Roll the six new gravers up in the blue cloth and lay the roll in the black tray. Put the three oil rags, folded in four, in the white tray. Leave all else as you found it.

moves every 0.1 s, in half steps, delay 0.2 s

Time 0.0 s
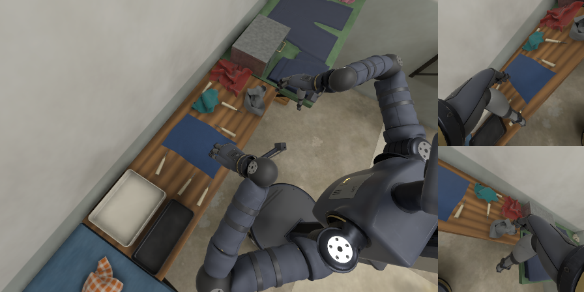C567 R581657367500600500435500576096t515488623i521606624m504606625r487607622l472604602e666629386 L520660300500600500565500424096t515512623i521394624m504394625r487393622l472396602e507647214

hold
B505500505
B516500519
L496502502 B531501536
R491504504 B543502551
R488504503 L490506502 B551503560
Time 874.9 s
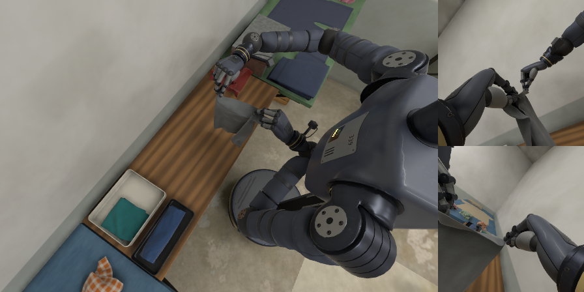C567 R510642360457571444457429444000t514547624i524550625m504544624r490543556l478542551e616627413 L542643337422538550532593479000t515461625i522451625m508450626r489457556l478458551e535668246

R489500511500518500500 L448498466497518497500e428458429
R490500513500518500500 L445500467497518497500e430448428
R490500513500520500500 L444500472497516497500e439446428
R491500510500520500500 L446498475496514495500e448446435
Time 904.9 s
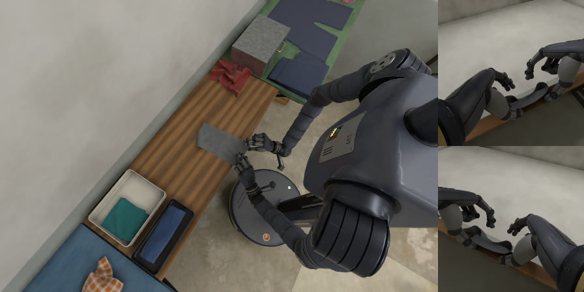C567 R546710336402518504482402501057t516503624i523574625m506576624r490541559l479540554e623664377 L537711321450518585510598484051t516495625i523430624m506429624r490460559l479460553e586670227

Rt500531497i500498500m500498500l500501499 Lr500499499
Rt500532496l500501499 Ll500499499
Ri500499500r500501499l500501499 Lt501468495r500499499
Rr500501499 Lr499499499
Rr500501499l500500499 Lr499499499
hold
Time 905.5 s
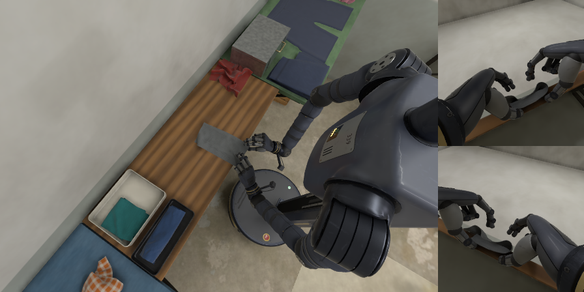C567 R547711336402518504482402501053t516503624i523571624m506573624r490543556l478542551e623664377 L537711321450518585510598484050t516495625i523431624m506429623r490457556l478458551e586670227

Lt501467495i500501500r500499500
hold
hold
hold
L507484495m500501499
hold
Lm500501500
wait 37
R507490495t500527497i500502500m500501500r500501499 L508488494t500471496i500499500m500498500r500499499l500500499
R508492494t500522498i500504500m500504500l500501499 L508490494t500472497i500498500r500500499
R508498494t500523498m500503500 L507506495t499497500i500496501m500496501r500501501l500501501
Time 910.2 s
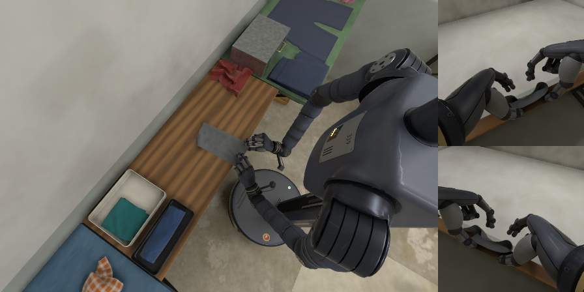C567 R547711336402518504482402501053t516504624i523571624m506573624r490543556l478542551e623665377 L537710320450517585509598485039t518485624i523432624m506431623r490457556l478458551e586670227

R507506497t500516498i500501500l501500500 L504510498t499510502i501495501m500496501r500502506l501501503
R504512498t500501500i500502500m500501500r500499502l500499501 L503512501t499519503i501489501m500490502r500501507l501502507
R501510497t499493501i501504501m500503501r500498506l501499504 L502510499t499512502i501496501m500497502r500502508l501501505
R501508497t499484502i501510501m500508501r500496507l501498505 L502508499t499514501i500491501m500491501
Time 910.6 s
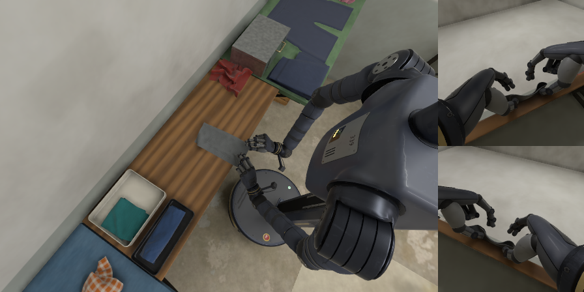C567 R548711336402517504483401501034t516526623i523574624m506576624r490544555l478542550e623665376 L539711320450517585509598485032t516474623i523427625m506426624r490458559l478459552e586670228

Rt499485501r500498507l501497508 L502504499t500508500i500494500r500501503l500500502
R502502499r500499505
Rt500496500 Lr500500501l500500502
Rr500500502
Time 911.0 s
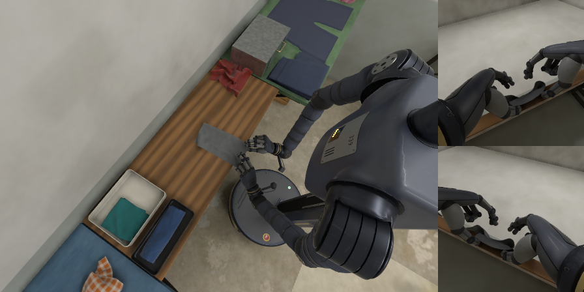C567 R548712335402517504483402501057t515511624i524583625m506583625r490540564l479539557e623666374 L539713319450517585509598485058t515489625i524417626m506416626r490460565l478460557e586670229

hold
R500498500 Ll501501501
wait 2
R500498500
hold
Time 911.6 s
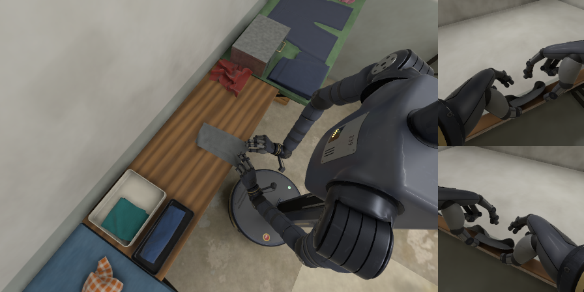C567 R548712335402517504483402501060t515509624i524584625m506584625r490540566l478539560e623666374 L539713320450517585509598485060t515491624i524416625m506415626r490460566l479461560e586670228

R500498500
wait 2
R498496501t500501500i500499500 L498498501t500499500i500501500m500501500
R495494504t500503500i500497500m500498500 L494496502t500497500i500503500m500503500
R497492503t500506500r500500499 L496492502t500494500m500503499r500500499
R498490501t500503500i500497500m500497500r500501500 L498490501t500497500i500503500m500503500r500499500
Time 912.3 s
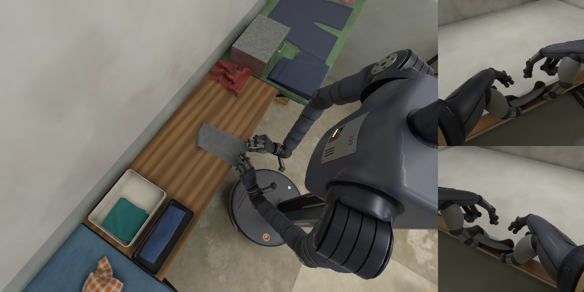C567 R548712336402517504483402501057t515511624i524582625m506583625r490540566l478539560e623665375 L538712320450517585509598485057t515489624i524418625m506417626r490460566l479461560e586670228

R500488500t500504500i500498500r500500499 L500488500t500497500m500502500r500500499
R502488499t500510499i499494499m500495499r500500498l501501498 L502488499t500491499i499505499m500505499r500500498l500499498
R502490499t499500500i500499500m500499500r500500501l500501500 L502488499t500501500i500501500m500502500r500501500l500499500
R502490499t500505500i500496500m500497500r500500499l500500499 L502490499t500494500i500504500m500504500r500500499l500500499
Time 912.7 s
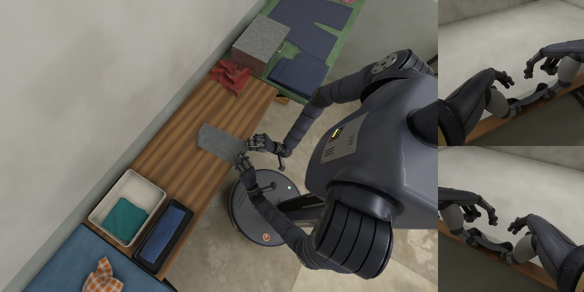C567 R548710336402518504483402501049t515516624i524579625m506580625r490540565l479539559e624664377 L538710320450517585509598485049t515484624i524421625m506420625r490460565l479461559e587670227

R500492500t500501501m500498501r500500501l500500501 L500492500t500499500r500500501l500501501
R500494500t500504500i500495500m500496500 L499494498i500501500m500501500
R499494503t500503500i500495500m500496500r500500501 L497492499t500491498i500505499m500505499r500499499l500500499
R497494503m500495500 L496494502t499500500i500502500m500502500r500500501l500500501
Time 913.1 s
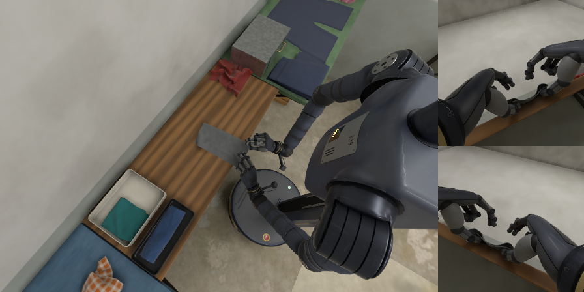C567 R548708336402517504483402501041t515520625i524575625m506577625r490540565l479539559e625664378 L538708320450518585509598485042t515481624i524424625m506424625r490460565l479461559e587669225

Rt500504499i500499500m500499500 L496498502t500494499i500504500m500504499r500500499l501500500
Rt501511498i500497499m500496499r500500498l500500498 Lt500501501i500501501m500502501r500500501l500500501
Rt500502500i500499500m500499500r500499500l501500500 Lt500496500i500502500m500502500
Rt500505499i500497499m500496499r500500499l500500499 Lt501489498i499506499m500506499r500499498l500499498
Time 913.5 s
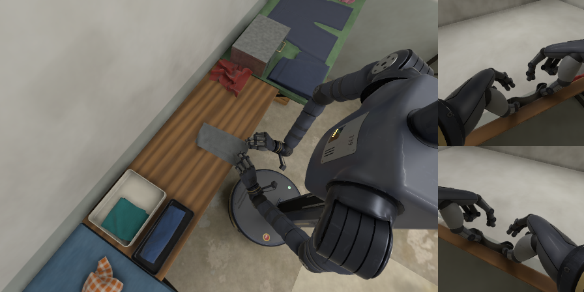C567 R548707336402517504483402501032t515525624i524571625m506573625r490540565l479539559e625663379 L538707320450517585509598485033t515476624i524427625m506428625r490460565l479461559e587669225

Rt499494501i500501501m500500501r500500501l500500501 Lt500502500i500501500m500501500r500500501l501500500
Lm500499501r500500501
Ri500502501 Ll500500501
hold
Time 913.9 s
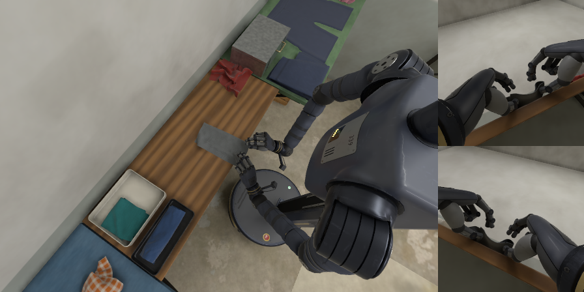C567 R548707336402517504483402501032t515524624i524571625m506571625r490540565l478539559e625663379 L538707320450517585509598485030t515475624i524430625m506430625r490460566l479461559e587669225

hold
hold
R492500501499500494500t500501500i500499500m500499500e494494511 L496498506495500498500t500498500i500501500m500502499
R485498504499500487500 L490498513489500494500t500493499i500504499m500504498r500500498l500500499
R483498507501500487500t501506499i500497499m500497499r500500499 L488498512488500492500t500498500i500501500m500502500r500501500l501500500
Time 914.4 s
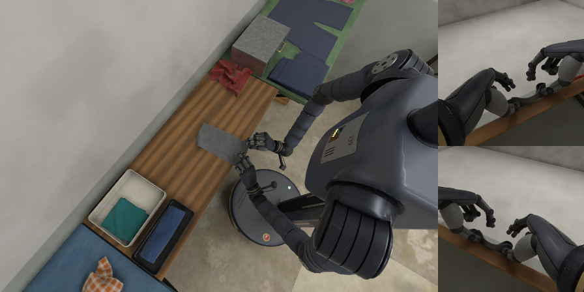C567 R547707336402519504481402501034t515522624i524571626m506571625r490540566l478539559e624663380 L537707320450519584510598484034t515478624i524429625m506429625r490460566l479461559e588669225

R487498506500500489500t501500500i500499500m500499500r500500501 L491496508491500493500t500494499i500504499m500503499r500500499l500500499
R493498503499500494500t500504500i500498500m500498500r500500499 L495498504494500496500t500500501i500500501m500500501r500500501l500500501
Rt500499500i500500501m500500501r500500501 Lt500502501m500499501
Rt500499500 L500500500m500498501
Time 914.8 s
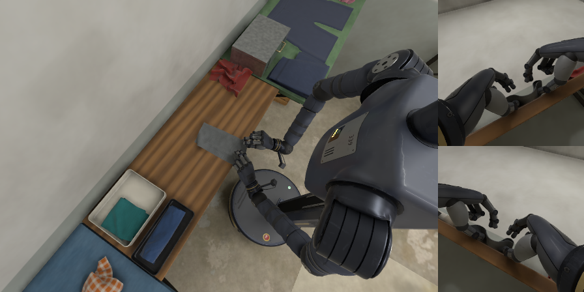C567 R544707337404527504473404501029t515525624i524569625m506569625r490540566l478539559e624661383 L535707322451528583514596477025t515472623i524432625m506432624r490460565l479461559e589668223

Ri500501500m500501500 Li500499500
hold
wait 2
R500500500499500487500t500502501i500497500m500497500 L499500503489500496500t500499500i500501500
R497500499499500477500t500504499i500497499m500497499r500500499 L499500503480500489500t500494499i500503499m500503499r500500499l501500499
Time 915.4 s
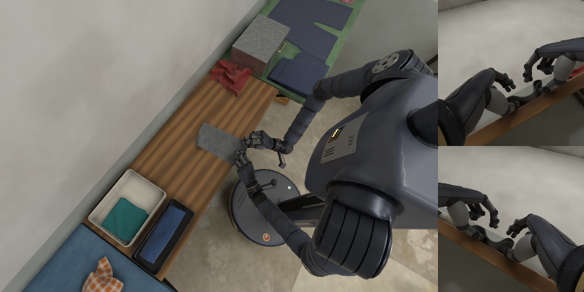C567 R544707337404527504473404501030t515524624i524570626m506570625r490540566l478539559e624661383 L535707322451528583514596476030t515475624i524431626m506431625r490460566l478461560e589668223

R497498499500500474500t500502500i500496500m500497500r500500499 L501500502477500486500t500496500i500504500m500504500r499500500l501500500
R499500498498500475500t500503500i500498500m500498500 L501500502479500487500t500496499m500502499
R500502500499500483500t500508498i500496499m500496499r500500498l501500499 L500502500485500491500t501491498i499505499m500504499r500500498l500500498
R500504500501500491500t500503500i500495500m500495500r500500501l501500500 L499504498t500497500i500506500m500504500r501500500l500501500
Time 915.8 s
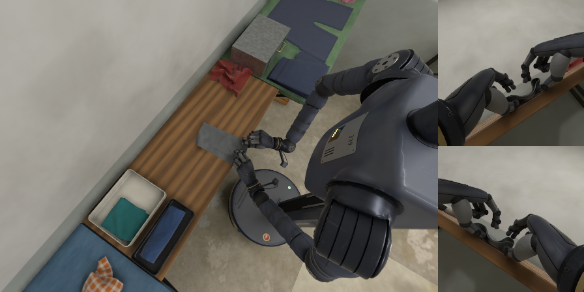C567 R544708337410543504457410502024t515527624i524566625m506567625r490540566l478539559e628657388 L535708323454543578522590463023t515471624i524434625m506433625r490460566l479461559e592666218

R502506499t500503500r500500501 L499504498497500499500m500503501r500500501
R504506500499500498500i500497501m500496501l500500501 L501504497497500499500t499501501i500503500m500503501l500500501
R504504498499498498500t500502501i500495500m500495500 L503504497497500499500t500498501i500504500m500504501
R504504498499500498500t500503501i500495500m500495500 L503504497t500497500i500505500m500505500
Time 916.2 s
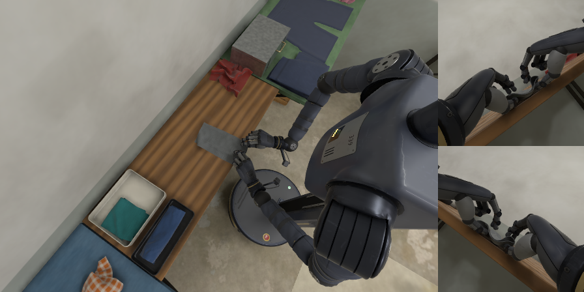C567 R544709337413549504452413502015t515531624i524561625m506562625r490540566l479539559e628657389 L535709323456549575525587458014t515468624i524439626m506437625r490460566l479461559e593665217

R503504501499500498500t500504501i500494500m500495500 L501504497t500496500m500506500
Rt500505500i500494500m500495500 Lt500495500i500505500m500506500
Rt500506500i500494500m500495500 Li500505500m500505500
R502500499t500506499i500494499m500494499 L500500500t500496500i500506500m500506500
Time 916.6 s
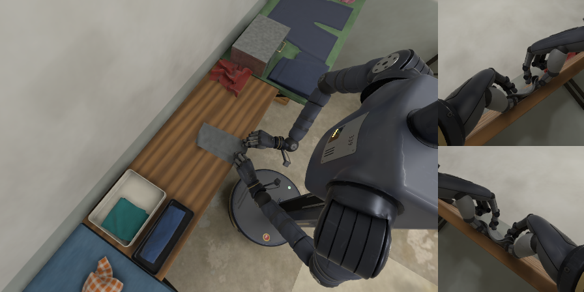C567 R545710337413550503450413502006t515535625i524555626m506556626r490540566l479539560e629657389 L536710322456550575525587457006t515464624i524444625m506443626r490460566l478461559e593665217

Rt499506500i500494499m500494500 Lt500495500i500506499m500506499
Rt499508499m500494499 Li500506498m500506499
Rt500512496i498494498m500495497r500500499l500500499 Lt500493499i499504499m500504499
Rt501522492i496490496m499491494r500500497l500500497 Lt501487496i497506498m499506497r500500498l500500499
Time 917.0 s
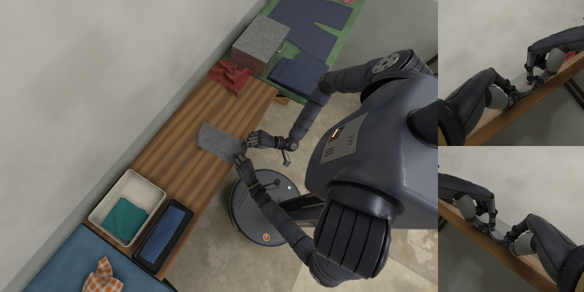C567 R545710337413550503450413502000t515537626i525551626m507551627r490540566l479539560e629657389 L536710322456549575525587457000t515463625i525449626m506448626r490460566l478461559e593665217

R498498501t502529488i495487494m498487492 L500496500t502479492i496510496m499510494r500500497l501500497
R496482502r500500497e496492511 L497482503t503474489i496514495m498513493
R493464505r500500497l501501498e498484520 L493466505r500500497l501499497
R490452507l501501498 L489452505t502474489r500500497
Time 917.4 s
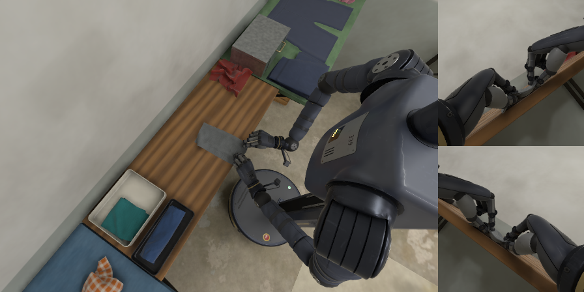C567 R545708337413550503450413502000t515538626i523550626m507551626r490540563l479539557e629656390 L536708322456549575525587458000t515462625i525450626m508449626r490460564l479461557e593665216

R486444508r500500497l501501498 L487444506l501500498
R485444511r500500497l500500498 L484446509499500498500r500500497l500500498
R483450512500500500500l500500498 L482450510l500500498
R481452511499500498500r500501497l500500498 L481452511499502498500r500499497l500500498
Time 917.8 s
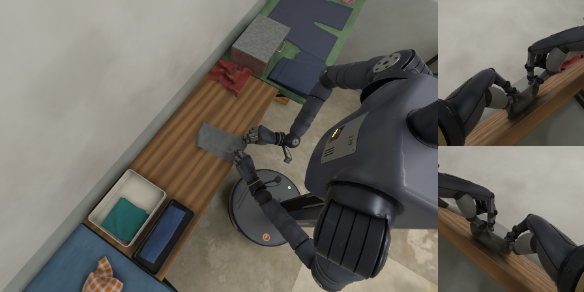C567 R543698339414550503450413502000t515538626i523550626m507551626r490540560l479540555e630651396 L533698323456550575525587457000t516462625i526453625m509450626r490460561l479460555e594663213

R479452511498500496500l500501498e496478521 L479452511497502499500r500499497l500499498
R477452512497500497500e494478522 L477452512497504497500
R478454514497502497500r499501499l500501499e497480519 L477452512498506496500r500499498l500499499
R476454515496502495500l500501499e496480517 L475454513498506494500l500499499
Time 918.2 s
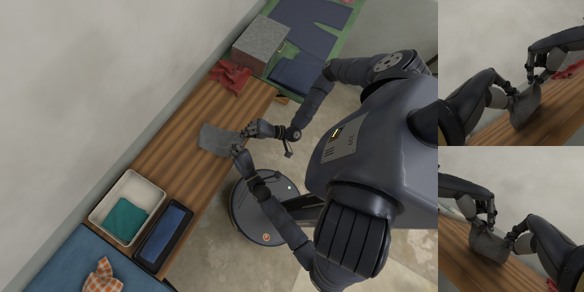C567 R538688341415552503448414503000t515538626i523550626m507551626r490541557l479541552e630646400 L529688326458552574526586455000t516462625i526453625m509450626r490459558l478460552e590664211

R473456514496502495500r500502499 L473456514496506495500r500499499
R475456513496502495500 L473458514496506495500r500498499
R475458513496504495500 L471458514496506495500
R474460511496506495500 L471458513496508495500
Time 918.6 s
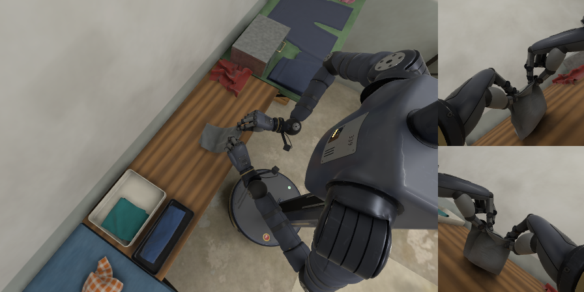C567 R532678344416555502445417506000t515538626i523550626m507551626r490542556l478542551e629642404 L523678329463555575527583452000t516462625i526453625m509450626r490458556l478458551e579666210

R473460507496508495500 L468458512498510494500
R469458504494512496500 L463458509498512494500
R466458502494518496500 L457458507498516494500
R462456497494522496500 L453456507499520492500
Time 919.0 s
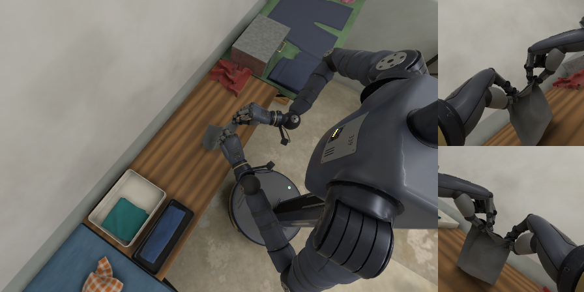C567 R527669346419558505443419512000t515538626i523550626m507551626r490543556l478542551e626642404 L516669332471559576527581448000t516462625i526453625m509450626r490457556l478458551e562666208

R458456494494524496500e439526474 L448458505496522491500
R455458491492528497500 L445458504496522491500
R457458490492530497500 L447458503497524493500
R463464490493528499500 L452464501497522493500
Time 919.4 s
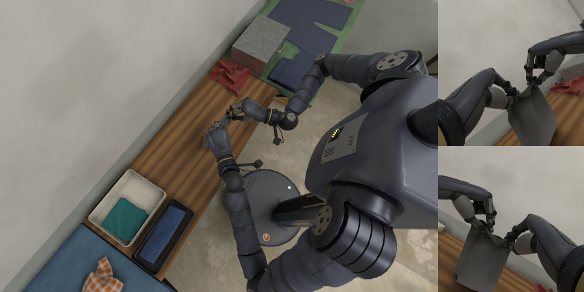C567 R518659346422561515443422526000t515538626i523550626m507551626r490543556l478542551e613648398 L506659333486562577524578442000t516462625i526453625m509450626r490457556l478458551e530655204

R467470490494524501500 L458470498497518493500
R472474490496522500500 L463472501498518494500
R472474490496522500500 L463472501498518494500
R472476490496522500500 L462474499498516494500
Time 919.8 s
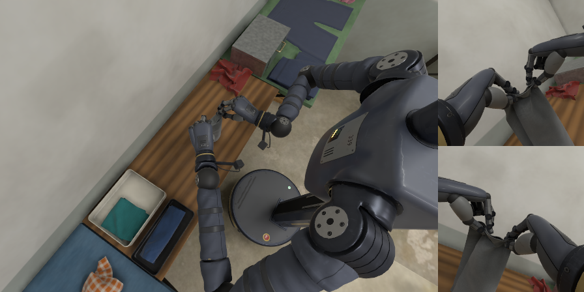C567 R510652344427563527449424542000t514538626i523550626m507551626r490543556l478542551e600654387 L497652333502564577518575437000t515462625i526453625m508450626r490457556l478458551e506632203

R470476491494522501500 L462476499498516494500
R469472489494524501500 L461474499496518495500e457410527
R468472487494526501500e447508431 L458472498496520495500e465418530
R470476487494524502500e461512423 L462476499496520495500e474434531
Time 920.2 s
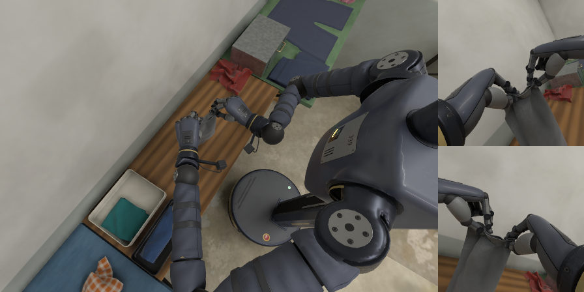C567 R503645342434565537459427555000t514538626i523550626m507551626r490543556l478542551e588656375 L487646333516565574513573433000t515462625i526453625m508450626r490457556l478458551e494610207

R473480488496522502500e473512427 L469480498496516495500
R481484491496518502500e479508441 L476484499496512495500
R487490495498512501500e485504461 L485488500497510497500
R493496499e494502481 L494494501
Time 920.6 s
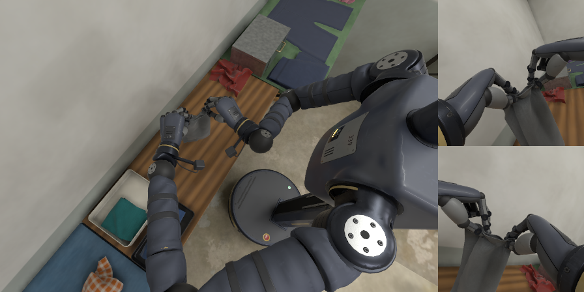C567 R497641340440566545469429563000t514538625i523550625m507551626r490543556l478542551e581659360 L480641332527566570507571430000t515462625i526453625m508450626r490457556l478458551e489599213

hold
hold
hold
L500500500
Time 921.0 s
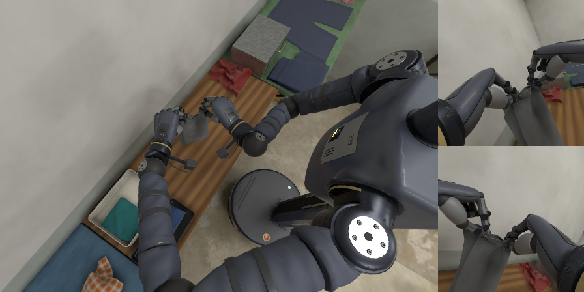C567 R496640340442566547471429564000t514538625i523550625m507551626r490543556l478542551e580659357 L479640332529566569506571429000t515462625i526453625m508450626r490457556l478458551e489597214

hold
hold
hold
hold
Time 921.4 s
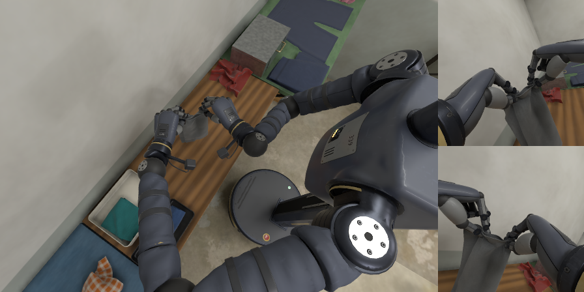C567 R496640340441566547471429564000t514538625i523550625m507551626r490543556l478542551e580659357 L479641332529566569506571430000t515462625i526453625m508450626r490457556l478458551e489597214

hold
hold
hold
hold
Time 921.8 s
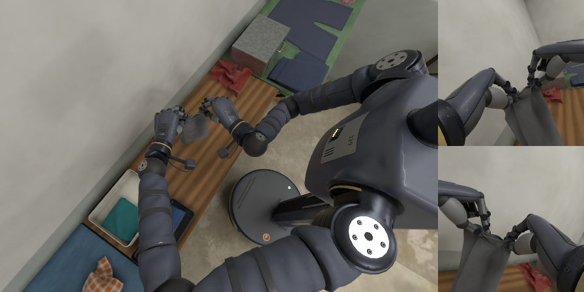C567 R496640340441566547471429564000t514538625i523550625m507551626r490543556l478542551e580659357 L479641332529566569506571430000t515462625i526453625m508450626r490457556l478458551e489597214

hold
hold
hold
hold
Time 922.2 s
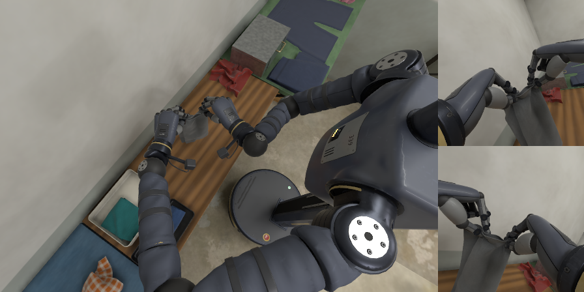C567 R496640340441566547471429564000t514538625i523550625m507551626r490543556l478542551e580659357 L479641332529566569506571430000t515462625i526453625m508450626r490457556l478458551e489597214

hold
hold
hold
B501500501
B503500508
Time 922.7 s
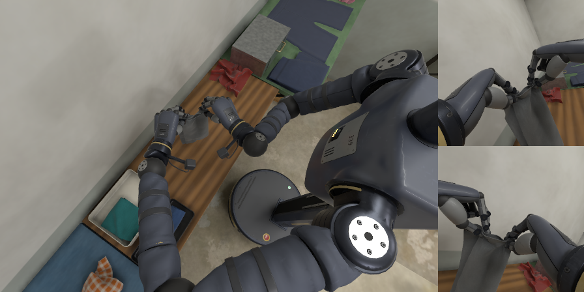C567 R496640340441566547471429564000t514538625i523550625m507551626r490543556l478542551e580659357 L479641332529566569506571430000t515462625i526453625m508450626r490457556l478458551e489597214

B508500520
L497500499 B515500534
B520501546
R495502498 L495502498 B524501556
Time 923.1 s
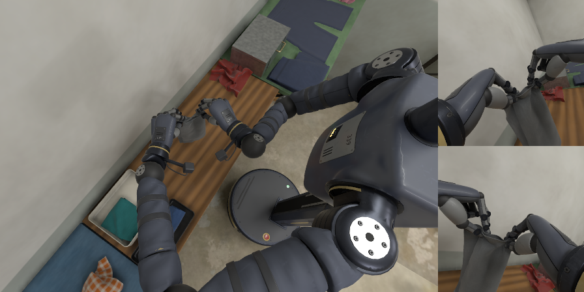C567 R490640335439566543467429562000t514538625i523550625m507551626r490543556l478542551e573659357 L474640327525567570509571430000t515462625i526453625m508450626r490457556l478458551e490597209

B528502563
L501500497 B530502569
R499500498 B531502571
L499500498 B532502571
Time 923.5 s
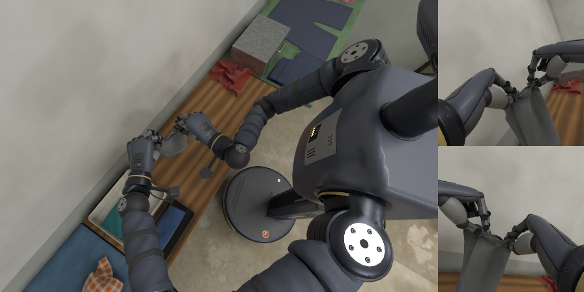C567 R471640316432566531456429555000t514538625i523550625m507551626r490543556l478542551e548659354 L457640304511566574523571433000t515462625i526453625m508450626r490457556l478458551e495597192

B531502571
B529502566
B526502559
B521501549
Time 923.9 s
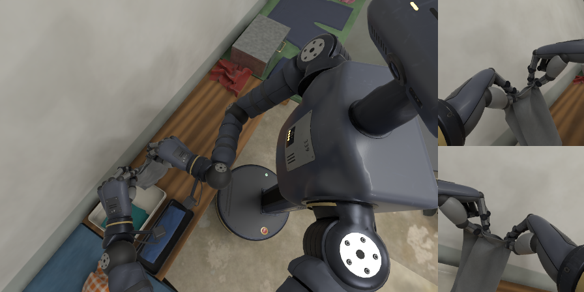C567 R454641290427566515445429544000t514538625i523550625m507551626r490543556l478542551e522659344 L443641276495566575537571440000t515462625i526453625m508450626r490457556l478458551e505597175

B516501538
L504498505 B512501526
R504498505 B506501514
L500498504
